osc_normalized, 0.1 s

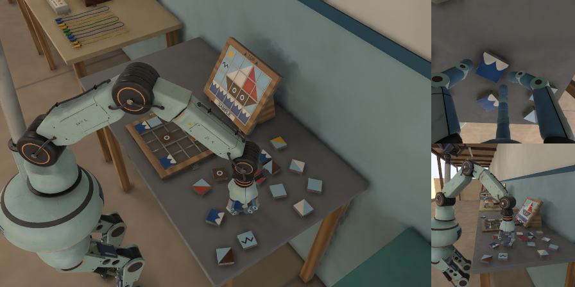R 418 -390 34, 0 0 -100, -44 -90 0, 50, tips 0 -64 146, 15 9 146, -15 9 147. Base. Camera -17 -893 1074, 37 56 -74, 84 -55 1

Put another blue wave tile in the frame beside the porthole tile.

[0.001, 0.002, -0.026, 0.000, 0.000, 0.000, 0.30, 0.000, 0.000, 0.000, 0.000, 0.000, 0.000, 0.000, 0.000, 0.000, 0.000, 0.000, 0.000]
